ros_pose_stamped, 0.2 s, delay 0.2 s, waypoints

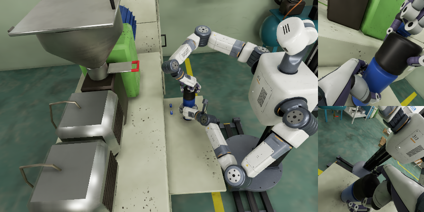R 452 -170 251, 0 0 -100, -100 5 0, 65, tips 15 7 125, 23 87 125, 6 86 125, -10 43 56, -22 42 51. L 453 -166 121, -12 -87 -47, -99 14 0, 68, tips 15 -5 124, 21 -89 126, 4 -88 125, -12 -87 121, -27 -97 106. Camera 595 689 1074, 4 -68 -74, -100 4 -8
right_pose: {position: {x: 0.4524, y: -0.1696, z: 0.2505}, orientation: {x: 0.689, y: -0.725, z: 0.001, w: 0.000}}
right_gripper: {position: 0.0649}
right_thumb: {thumb_x: 0.0152, thumb_y: 0.0068, thumb_z: 0.1245}
right_index: {index_x: 0.0234, index_y: 0.0872, index_z: 0.1255}
right_middle: {middle_x: 0.0061, middle_y: 0.0863, middle_z: 0.1252}
right_ring: {ring_x: -0.0099, ring_y: 0.0428, ring_z: 0.0557}
right_little: {little_x: -0.0221, little_y: 0.0420, little_z: 0.0506}
left_pose: {position: {x: 0.4528, y: -0.1660, z: 0.1213}, orientation: {x: 0.563, y: -0.646, z: 0.338, w: 0.389}}
left_gripper: {position: 0.0684}
left_thumb: {thumb_x: 0.0154, thumb_y: -0.0052, thumb_z: 0.1244}
left_index: {index_x: 0.0211, index_y: -0.0888, index_z: 0.1256}
left_middle: {middle_x: 0.0039, middle_y: -0.0884, middle_z: 0.1253}
left_ring: {ring_x: -0.0123, ring_y: -0.0865, ring_z: 0.1215}
left_little: {little_x: -0.0273, little_y: -0.0971, little_z: 0.1060}

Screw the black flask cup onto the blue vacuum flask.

right_pose: {position: {x: 0.4527, y: -0.1702, z: 0.2503}, orientation: {x: 0.494, y: -0.869, z: 0.002, w: 0.000}}
right_gripper: {position: 0.0502}
right_thumb: {thumb_x: 0.0178, thumb_y: 0.0528, thumb_z: 0.1135}
right_index: {index_x: 0.0215, index_y: 0.0626, index_z: 0.1226}
right_middle: {middle_x: 0.0067, middle_y: 0.0623, middle_z: 0.1200}
right_ring: {ring_x: -0.0100, ring_y: 0.0422, ring_z: 0.0560}
right_little: {little_x: -0.0214, little_y: 0.0412, little_z: 0.0512}
left_pose: {position: {x: 0.4523, y: -0.1661, z: 0.1212}, orientation: {x: 0.564, y: -0.646, z: 0.337, w: 0.389}}
left_gripper: {position: 0.0522}
left_thumb: {thumb_x: 0.0183, thumb_y: -0.0533, thumb_z: 0.1135}
left_index: {index_x: 0.0208, index_y: -0.0627, index_z: 0.1226}
left_middle: {middle_x: 0.0043, middle_y: -0.0723, middle_z: 0.1222}
left_ring: {ring_x: -0.0123, ring_y: -0.0795, ring_z: 0.1215}
left_little: {little_x: -0.0272, little_y: -0.0865, little_z: 0.1095}
